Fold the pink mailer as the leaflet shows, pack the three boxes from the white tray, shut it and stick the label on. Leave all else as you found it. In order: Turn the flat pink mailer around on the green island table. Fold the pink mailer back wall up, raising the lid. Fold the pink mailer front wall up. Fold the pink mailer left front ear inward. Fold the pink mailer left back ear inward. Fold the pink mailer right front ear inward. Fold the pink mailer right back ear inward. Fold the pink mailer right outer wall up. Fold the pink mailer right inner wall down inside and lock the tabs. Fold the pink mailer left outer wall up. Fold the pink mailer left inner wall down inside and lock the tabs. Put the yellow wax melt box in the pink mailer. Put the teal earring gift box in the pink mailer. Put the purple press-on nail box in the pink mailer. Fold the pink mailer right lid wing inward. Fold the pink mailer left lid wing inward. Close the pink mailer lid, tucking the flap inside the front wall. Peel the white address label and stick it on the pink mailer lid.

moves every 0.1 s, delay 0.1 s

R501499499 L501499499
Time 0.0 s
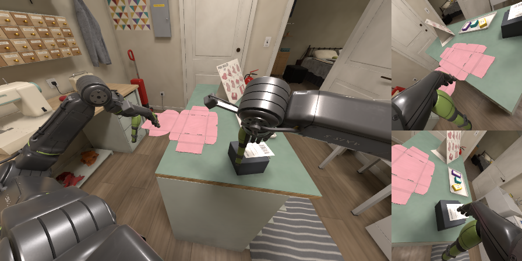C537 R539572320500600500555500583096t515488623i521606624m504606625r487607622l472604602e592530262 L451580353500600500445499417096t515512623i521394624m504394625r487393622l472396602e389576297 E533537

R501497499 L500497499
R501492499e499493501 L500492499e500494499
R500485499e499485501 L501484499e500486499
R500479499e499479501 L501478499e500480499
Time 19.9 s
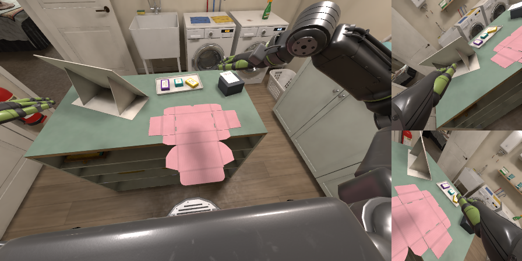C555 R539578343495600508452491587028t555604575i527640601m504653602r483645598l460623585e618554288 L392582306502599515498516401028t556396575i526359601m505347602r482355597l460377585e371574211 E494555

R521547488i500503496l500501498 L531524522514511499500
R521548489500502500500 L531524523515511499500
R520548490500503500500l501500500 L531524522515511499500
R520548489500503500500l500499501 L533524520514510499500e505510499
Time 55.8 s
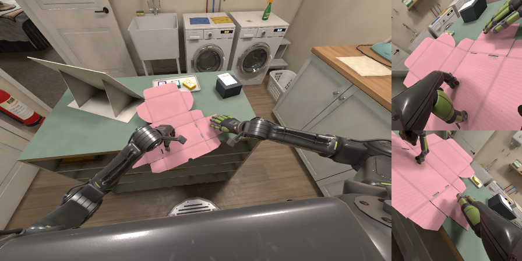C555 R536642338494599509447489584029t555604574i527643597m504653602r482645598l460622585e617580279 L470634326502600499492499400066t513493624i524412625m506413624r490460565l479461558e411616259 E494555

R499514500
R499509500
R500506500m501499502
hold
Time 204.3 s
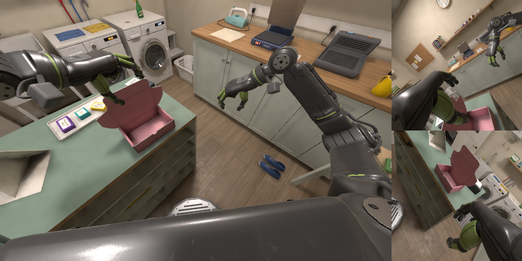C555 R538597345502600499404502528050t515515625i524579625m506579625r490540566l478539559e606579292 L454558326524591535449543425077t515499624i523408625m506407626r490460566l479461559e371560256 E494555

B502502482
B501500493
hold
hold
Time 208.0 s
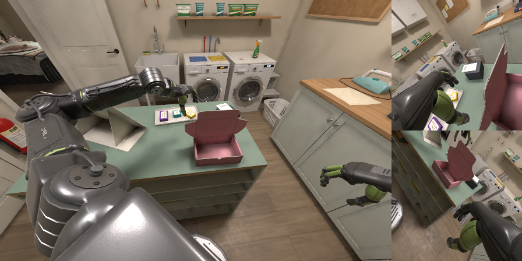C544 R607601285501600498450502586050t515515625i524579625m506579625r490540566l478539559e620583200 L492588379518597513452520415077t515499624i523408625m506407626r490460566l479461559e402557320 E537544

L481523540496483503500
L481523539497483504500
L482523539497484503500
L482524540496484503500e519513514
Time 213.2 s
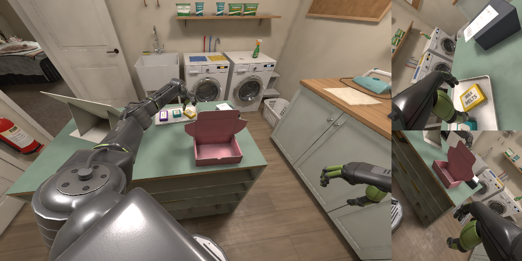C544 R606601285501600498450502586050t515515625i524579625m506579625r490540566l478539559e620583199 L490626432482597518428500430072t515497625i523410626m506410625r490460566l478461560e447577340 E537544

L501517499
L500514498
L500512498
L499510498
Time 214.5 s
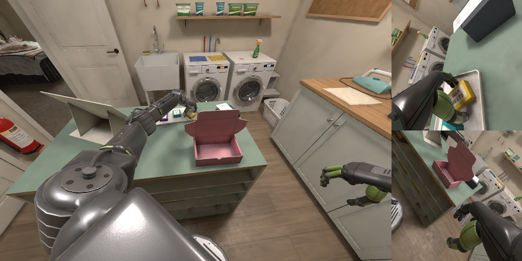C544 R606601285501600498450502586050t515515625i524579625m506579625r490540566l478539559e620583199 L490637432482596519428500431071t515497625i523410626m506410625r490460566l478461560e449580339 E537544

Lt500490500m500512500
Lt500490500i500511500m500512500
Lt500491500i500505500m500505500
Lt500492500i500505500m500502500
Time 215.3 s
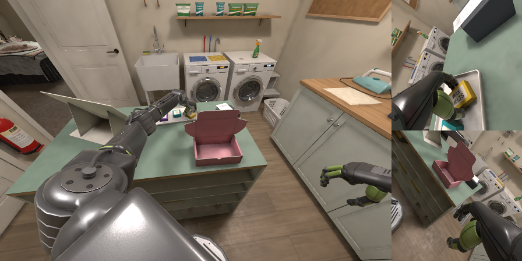C544 R606601285501600498450502586050t515515625i524579625m506579625r490540566l478539559e620583199 L490637432482596519428500431047t515486624i523424625m506425625r490460565l479461559e449580339 E537544

Lt501485498i500507499m500508498r500500497l501500497
Lt500484498i499507499m499509498r500500497l501499497
Lt500485498
Lr500500497l500500498
Lm500508498r500499497l500500498
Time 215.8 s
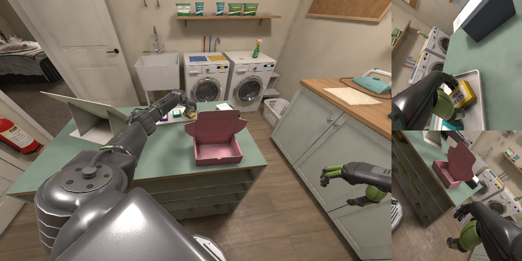C544 R606601285501600498450502586050t515515625i524579625m506579625r490540566l478539559e620583199 L490637432482596519428500431045t515485624i523425625m506426625r490460560l479460554e449580339 E537544

hold
hold
Li500507499r500499498l500499498
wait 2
Lr500499499l500499499
L500494498e500494502
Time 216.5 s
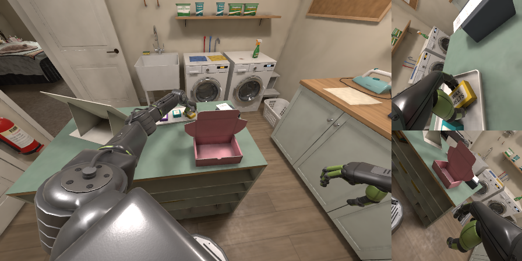C544 R606601285501600498450502586050t515515625i524579625m506579625r490540566l478539559e620583199 L490637432482596519428500431045t515485624i524426625m506426625r490459557l478459551e449580339 E537544

L500489498e499494503
L500481499e497493502
L500477498
L499473498
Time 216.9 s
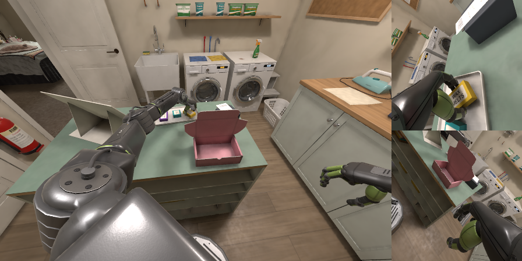C544 R606601285501600498450502586050t515515625i524579625m506579625r490540566l478539559e620583199 L490632432482596519428500431045t515485624i524426625m506426625r490458556l478458551e447577339 E537544

L500474498
L500480499
L500486499
L500493498
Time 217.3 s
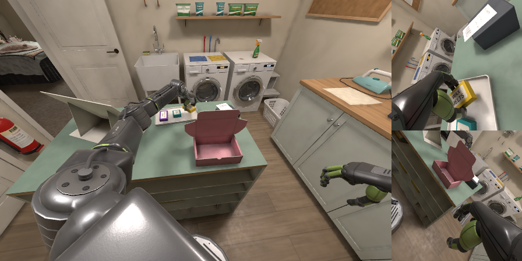C544 R606601285501600498450502586050t515515625i524579625m506579625r490540566l478539559e620583199 L490623432482596519428500431045t515485624i524426625m506426625r490458556l478458551e445574340 E537544

L500496498
hold
hold
L503493493500499500500
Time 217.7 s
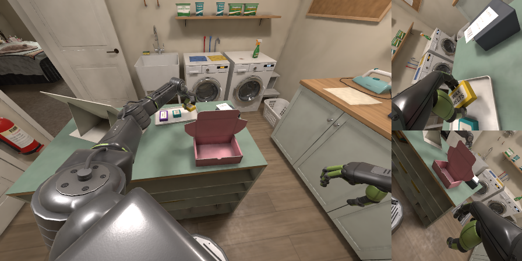C544 R606601285501600498450502586050t515515625i524579625m506579625r490540566l478539559e620583199 L490622432482596519428500431045t515485624i524426625m506426625r490458556l478458551e445574340 E537544

L505486486500498500500
L508476477500496500500
L511468469500495500500
L513463464500494499500
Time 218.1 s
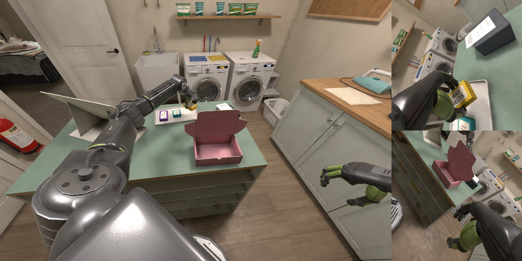C544 R606601285501600498450502586050t515515625i524579625m506579625r490540566l478539559e620583199 L494613423481596519431500427045t515485624i524426625m506426625r490458556l478458551e437572339 E537544

L514461462499494499500
L514460462499494500500
L514460462499493500500e498487502
L515460463499493500500e502486503
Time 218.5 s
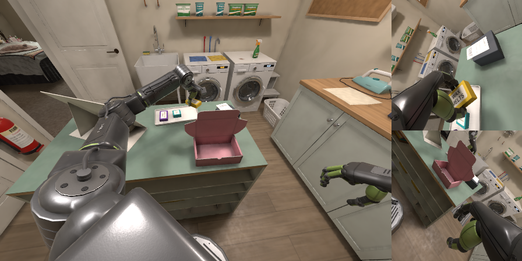C544 R606601285501600498450502586050t515515625i524579625m506579625r490540566l478539559e620583200 L499597407480597516439501421045t515485624i524426625m506426625r490458556l478458551e432568338 E537544

L514460463500494500500
L514460462500494500500
L514460461499494500500
L515461461499494500500
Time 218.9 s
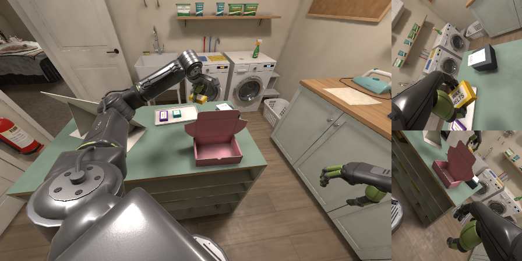C544 R606601285501600498450502586050t515515625i524579625m506579625r490540566l478539559e620583200 L505581391479597515447501415045t515485624i524426625m506426625r490458556l478458551e435563340 E537544

L516464460499493501500
L516471457499493501500e523487507
L517479453499493500500e519480506
L517486450499493500500e518476504
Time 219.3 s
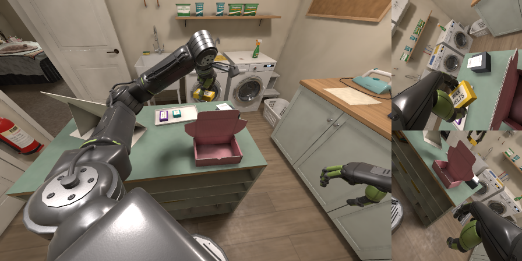C544 R606600285501600498450502586050t515515625i524579625m506579625r490540566l478539559e620583200 L511568372477597512456501410045t515485624i524426625m506426625r490458556l478458551e443556342 E537544

L517492448499493500500e519470502
L518498450499493500500e517465501
L517508454499492501500e519465499
L518517461499492500500e521469498
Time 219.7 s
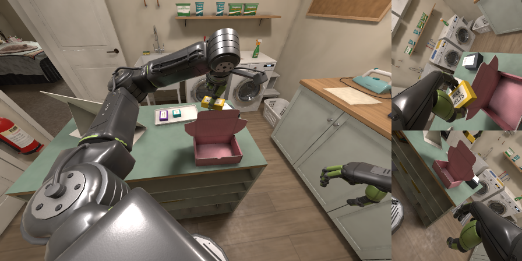C544 R606601285501600498450502586050t515515625i524579625m506579625r490540566l478539559e620583200 L520570350475596510468501405045t515485624i524426625m506426625r490458556l478458551e451543343 E537544

L517532469499491500500e523481498
L516539476499491499500e525487498
L515544482499491499500e526490498
L514546492499492500500e527492497
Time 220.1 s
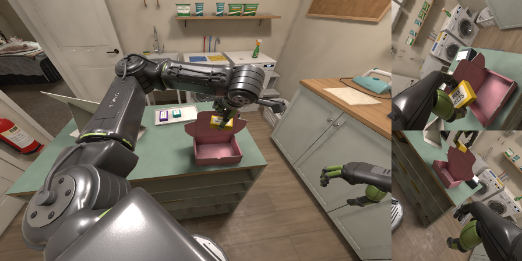C544 R606601285501600498450502586050t515515625i524579625m506579625r490540566l478539559e619583200 L526585340474596506479500402045t515485624i524426625m506426625r490458556l478458551e461536342 E537544

L512546503500492500500e524494497
L510546513500492499500e521502498
L509546520500493499500e517515501
L508546522500493500500e515525503
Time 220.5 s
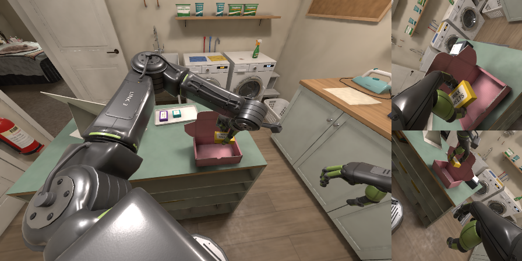C544 R606601285501600498450502586050t515515625i524579625m506579625r490540566l478539559e619583200 L531609346473596502492500400045t515485624i524426625m506426625r490458556l478458551e470537342 E537544

L506544519500494500500e515526502
L504540513500496499500e513525501
L502537507e509528501
L501533502
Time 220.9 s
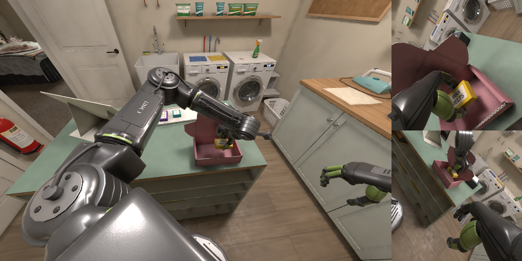C544 R606601285501600498450502586050t515515625i524579625m506579625r490540566l478539559e619583199 L533625351473596500497500400045t515485624i524426625m506426625r490458556l478458551e475549342 E537544

L499529500
L498522500
L499516499
L499510500
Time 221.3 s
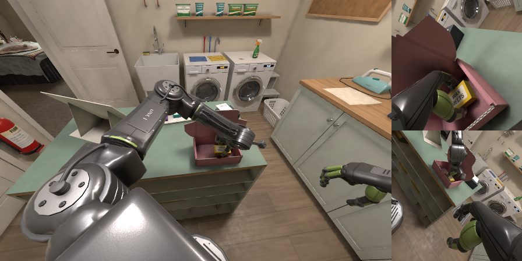C544 R606601285501600498450502586050t515515625i524579625m506579625r490540566l478539559e619583199 L533636351474597501497500400045t515485624i524426625m506426625r490458556l478458551e477556342 E537544

L499506500
hold
hold
hold
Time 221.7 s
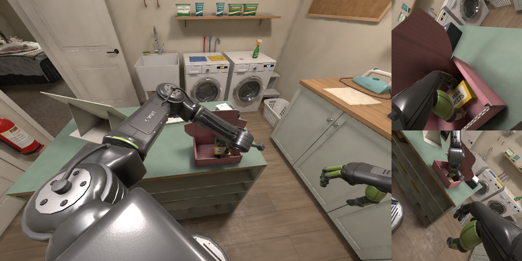C544 R606601285501600498450502586050t515515625i524579625m506579625r490540566l478539559e619583200 L533637351474597501497500400045t515485624i524426625m506426625r490458556l478458551e477557342 E537544

hold
hold
L498499500
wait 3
Lt501492499i499503499m500504499
Lt500501500i500501500m500501500
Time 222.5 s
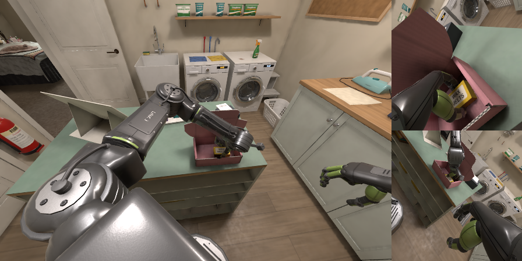C544 R606601285501600498450502586050t515515625i524579625m506579625r490540566l478539559e619583200 L533638352474597501497500400045t515486624i523425625m506426625r490458556l478458551e477557342 E537544

Lt500502500i500498500m500498500
Lt500504500i500496500m500496500
Lt500509500i500488500m500487500r500501502l500501501
Lt500515500i500483500m500482500r500503503l501502505
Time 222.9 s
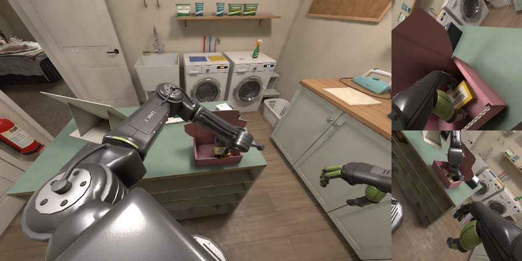C544 R606601285501600498450502586050t515515625i524579625m506579625r490540566l478539559e619583200 L533638351474597501497500400060t515493625i524417625m506418626r490459557l478459551e477557342 E537544

L499499500t500510500i500487500m500486500r500501506l500501504
Lt500504500m500490499r500501504l501502504
Lr500501503l500501504
L499499500500499500500r500500502l501501504
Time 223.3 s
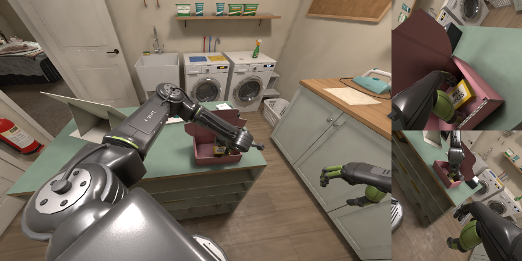C544 R606601285501600498450502586050t515515625i524579625m506579625r490540566l478539559e619583200 L533638352474597501497500400078t515500625i524408625m507405625r491461562l479461557e477557342 E537544

Lr500500502
Lr500500502
Lm499500500r500500502l500500501
Lm499501500
L499496499m500502500
L499491499r499499501
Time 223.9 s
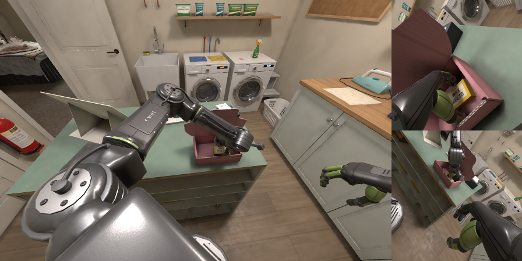C544 R606601285501600498450502586050t515515625i524579625m506579625r490540566l478539559e619583200 L533637352474597500498500400078t515500625i524408625m506405625r491460565l479461559e477557342 E537544

L499483500
L499474500e498484500
L497468498
L495465497m500501500
